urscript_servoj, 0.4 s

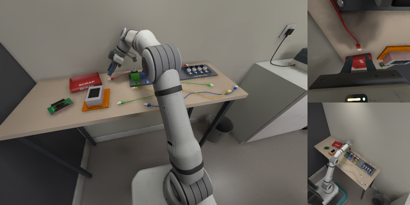R joints -14 33 66 39 78 89, 650 285 54, -7 62 -78, -99 -12 -1, 38. Torso joints 226. Base. Head -10 45. Camera 4 135 400, 70 -13 -71, -18 -98 0
servoj([-0.2360, 0.5836, 1.1457, 0.6889, 1.3695, 1.5532])
rq_move(167)
set_torso([0.226])
set_base([0.000, 0.000, 0.0000])
set_head([-0.1831, 0.7853])

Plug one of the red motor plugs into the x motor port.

servoj([-0.2342, 0.5879, 1.1644, 0.6981, 1.3537, 1.5465])
rq_move(191)
